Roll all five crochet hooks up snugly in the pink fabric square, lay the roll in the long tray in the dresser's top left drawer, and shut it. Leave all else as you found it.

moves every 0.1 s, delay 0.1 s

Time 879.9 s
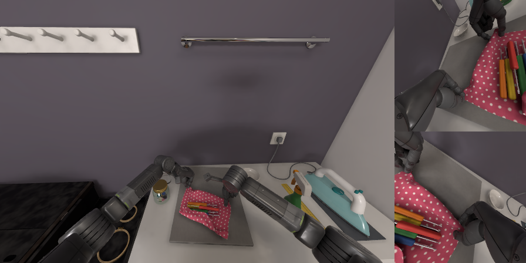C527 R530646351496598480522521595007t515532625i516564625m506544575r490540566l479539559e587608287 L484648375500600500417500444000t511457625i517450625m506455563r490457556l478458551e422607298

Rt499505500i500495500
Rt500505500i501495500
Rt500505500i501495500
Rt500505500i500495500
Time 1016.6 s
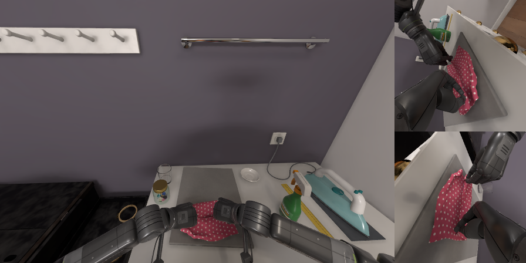C527 R526645333528583548407511535000t508549622i519539621m506546564r490543556l478542551e606607271 L486644330491584554401500485000t516459622i516445623m507455563r490457556l478458551e397620271

R501506501502498503500 L500507500
R500505502501498502500 L500506501
R500503501501499501500
L499501500
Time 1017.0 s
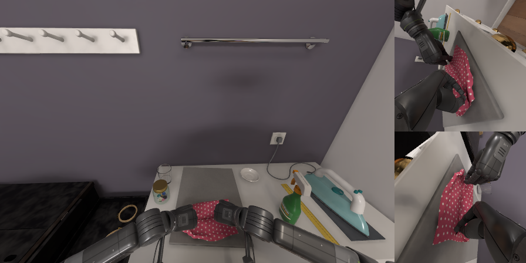C527 R526647334523583551406506533000t508549622i519539621m506546564r490543556l478542551e607608269 L486647330491583555401500485000t516459622i516445623m507455563r490457556l478458551e397621269

hold
hold
hold
Rt508510497i501495498 Li501508498
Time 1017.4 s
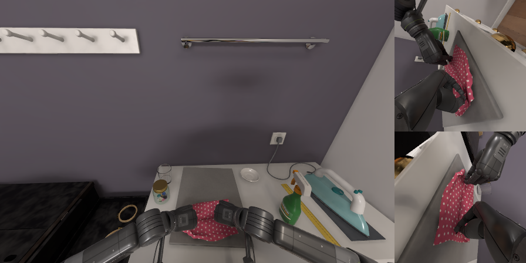C527 R526648334523583551406506533000t508549622i519539621m506546564r490543556l478542551e608608268 L486648330491583555401500485000t515459622i516445623m507455563r490457556l478458551e397621269

Rt507502500i499503501m500499501r500499502l500499501 Lt500498499i500503499m499500502r500501502l500501501
R500498500t507487502i497518504m500499504r500497504l501499503 L500499499t500508501i499493501m499501504r500501503l501502506
Rt507479502i497524504m500499506r500498508l501498507 Lt500515502i499487502m500501509r500502508l501502505
Rt507475502i496528504m500499508r500499505l501498506 Lt500516502i499486502m500501505
